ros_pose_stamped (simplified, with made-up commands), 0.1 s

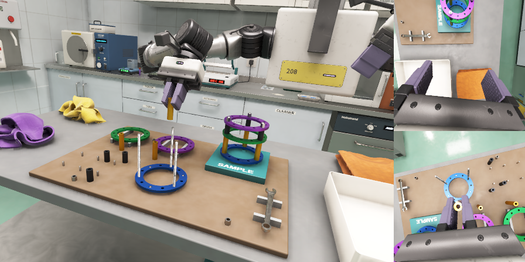R 550 -319 183, 60 -2 -80, -3 -100 0, 13. L 435 64 296, -7 -45 -89, -98 19 -1, 94. Camera 1055 -87 317, -89 -29 -34, -34 94 8
right_pose: {position: {x: 0.5500, y: -0.3187, z: 0.1831}, orientation: {x: 0.948, y: -0.014, z: 0.318, w: 0.005}}
right_gripper: {position: 0.0126}
left_pose: {position: {x: 0.4349, y: 0.0644, z: 0.2955}, orientation: {x: 0.619, y: -0.750, z: 0.153, w: 0.174}}
left_gripper: {position: 0.0940}

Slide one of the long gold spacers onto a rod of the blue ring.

right_pose: {position: {x: 0.5410, y: -0.3105, z: 0.1752}, orientation: {x: 0.948, y: -0.014, z: 0.317, w: 0.004}}
right_gripper: {position: 0.0091}
